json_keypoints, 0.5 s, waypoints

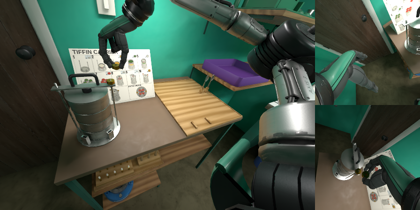R 536 -163 299, -1 0 -100, 73 68 -1, 19, tips 15 30 124, 23 64 125, 6 64 125, -10 42 56, -22 42 51. L 458 244 282, 0 0 -100, -100 0 0, 96, tips 15 12 123, 21 -106 124, 4 -106 125, -13 -107 122, -28 -104 102. Base. Head -35 29. Camera 163 -52 440, 60 -50 -62, -56 -82 11
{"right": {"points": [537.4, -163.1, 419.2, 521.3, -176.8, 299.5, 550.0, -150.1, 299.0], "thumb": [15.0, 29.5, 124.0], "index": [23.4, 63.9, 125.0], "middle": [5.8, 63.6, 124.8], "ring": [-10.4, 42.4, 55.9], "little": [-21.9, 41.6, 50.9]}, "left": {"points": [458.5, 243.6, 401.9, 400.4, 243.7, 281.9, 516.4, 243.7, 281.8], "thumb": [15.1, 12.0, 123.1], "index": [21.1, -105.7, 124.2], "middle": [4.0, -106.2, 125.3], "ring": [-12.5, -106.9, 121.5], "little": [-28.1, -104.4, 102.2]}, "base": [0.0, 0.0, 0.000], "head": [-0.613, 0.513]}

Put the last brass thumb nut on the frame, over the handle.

{"right": {"points": [586.2, -7.2, 433.1, 578.9, -16.6, 313.1, 592.5, 3.4, 313.1], "thumb": [15.0, 41.5, 121.0], "index": [22.5, 57.1, 123.2], "middle": [5.7, 57.8, 122.7], "ring": [-10.6, 42.6, 55.7], "little": [-21.4, 41.4, 51.3]}, "left": {"points": [458.4, 243.9, 401.8, 400.3, 243.8, 281.9, 516.3, 243.9, 281.8]}, "head": [-0.611, 0.513]}
